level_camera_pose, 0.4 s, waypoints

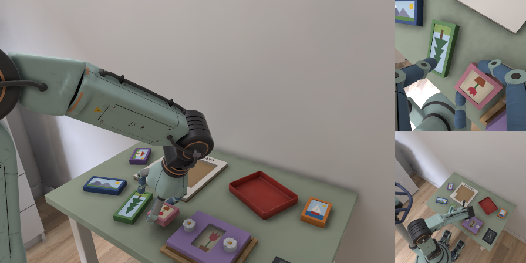R -121 481 598, -40 87 29, 70 49 -52, 67, tips 0 -48 147, 33 20 148, -33 19 148. Base. Camera 534, -2 44 90, 100 4 0
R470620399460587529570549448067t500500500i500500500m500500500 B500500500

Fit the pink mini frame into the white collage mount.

R471616407451587501587549497051i487498498m513499498
